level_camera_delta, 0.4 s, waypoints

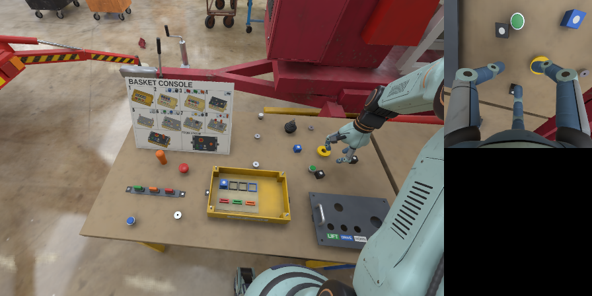R 446 604 400, -2 100 -1, 21 1 98, 52, tips 0 -34 146, 29 17 147, -29 17 147. Base. Camera 701, 0 82 57, 100 0 0

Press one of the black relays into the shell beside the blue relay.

R615529525500534498501t500500500i501500500m500500499 B500500500
